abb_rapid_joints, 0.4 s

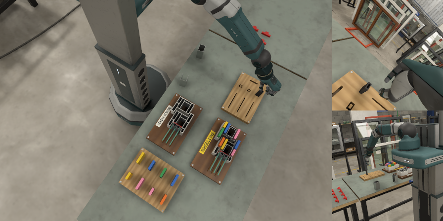R joints 90 81 44 18 0, 80 -765 982, 0 1 -100, 0 -100 -1, 10, tips 15 29 124, 15 65 125, 6 43 74. Torso joints 862. Base. Camera -572 -594 1960, 29 17 -94, 55 -84 2
MoveAbsJ [89.7,80.5,44.5,18.4,0.0], vmax, fine, tool0;
g_MoveTo 10.3;
Set_thumb [15.3,29.0,123.9];
Set_index [15.4,65.3,125.5];
Set_middle [6.3,43.3,74.0];
Set_torso [861.5];
Set_base [0.0,0.0,0.0];

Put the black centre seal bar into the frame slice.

MoveAbsJ [89.7,80.6,44.4,18.4,0.1], vmax, fine, tool0;
g_MoveTo 10.5;
Set_thumb [15.4,28.9,123.9];
Set_index [15.3,65.1,125.4];
Set_middle [6.3,43.5,73.9];
Set_base [12.5,0.0,-0.1];
